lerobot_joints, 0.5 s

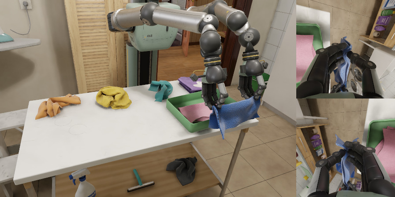R joints 110 -7 -134 32 -58 31 -40, 820 -76 954, 43 0 -90, -90 -1 -43, 5, tips 0 -10 144, 23 6 145, 0 13 146, -23 8 146. L joints 110 -2 -131 36 -58 29 -40, 822 107 955, 43 -1 -90, 90 1 43, 6, tips 0 11 144, 23 -6 145, 0 -13 147, -23 -8 145. Torso joints 603. Base. Camera 1327 -592 1374, -78 36 -51, 40 92 3
{"right_j1.pos": 109.6, "right_j2.pos": -7.1, "right_j3.pos": -134.0, "right_j4.pos": 32.1, "right_j5.pos": -57.8, "right_j6.pos": 31.4, "right_j7.pos": -39.8, "right_grip.pos": 4, "right_thumb_x.pos": 0.0, "right_thumb_y.pos": -9.6, "right_thumb_z.pos": 143.6, "right_index_x.pos": 23.0, "right_index_y.pos": 6.3, "right_index_z.pos": 144.7, "right_middle_x.pos": 0.0, "right_middle_y.pos": 12.7, "right_middle_z.pos": 146.5, "right_ring_x.pos": -23.0, "right_ring_y.pos": 8.3, "right_ring_z.pos": 145.5, "left_j1.pos": 110.5, "left_j2.pos": -2.3, "left_j3.pos": -131.5, "left_j4.pos": 36.0, "left_j5.pos": -57.8, "left_j6.pos": 28.8, "left_j7.pos": -40.4, "left_grip.pos": 5, "left_thumb_x.pos": 0.0, "left_thumb_y.pos": 10.9, "left_thumb_z.pos": 143.9, "left_index_x.pos": 23.0, "left_index_y.pos": -6.4, "left_index_z.pos": 144.8, "left_middle_x.pos": 0.0, "left_middle_y.pos": -12.7, "left_middle_z.pos": 146.5, "left_ring_x.pos": -23.0, "left_ring_y.pos": -8.4, "left_ring_z.pos": 145.5, "t1.pos": 603.4, "forward.pos": 0.0, "left.pos": 0.0, "turn_left.pos": 0.0}

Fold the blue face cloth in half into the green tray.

{"right_j1.pos": 107.6, "right_j2.pos": -2.1, "right_j3.pos": -125.9, "right_j4.pos": 40.7, "right_j5.pos": -59.4, "right_j6.pos": 20.8, "right_j7.pos": -39.8, "right_grip.pos": 0, "right_thumb_x.pos": 0.0, "right_thumb_y.pos": -0.4, "right_thumb_z.pos": 139.2, "right_index_x.pos": 23.0, "right_index_y.pos": 4.8, "right_index_z.pos": 144.1, "right_middle_x.pos": 0.0, "right_middle_y.pos": 5.0, "right_middle_z.pos": 143.7, "right_ring_x.pos": -23.0, "right_ring_y.pos": 5.7, "right_ring_z.pos": 144.0, "left_j1.pos": 108.0, "left_j2.pos": 2.2, "left_j3.pos": -124.5, "left_j4.pos": 43.5, "left_j5.pos": -59.3, "left_j6.pos": 19.3, "left_j7.pos": -40.1, "left_grip.pos": 0, "left_thumb_x.pos": 0.0, "left_thumb_y.pos": 1.1, "left_thumb_z.pos": 139.3, "left_index_x.pos": 23.0, "left_index_y.pos": -5.1, "left_index_z.pos": 144.5, "left_middle_x.pos": 0.0, "left_middle_y.pos": -5.6, "left_middle_z.pos": 143.6, "left_ring_x.pos": -23.0, "left_ring_y.pos": -5.3, "left_ring_z.pos": 144.6, "t1.pos": 604.6, "forward.pos": 0.0, "left.pos": -0.1, "turn_left.pos": 0.0}
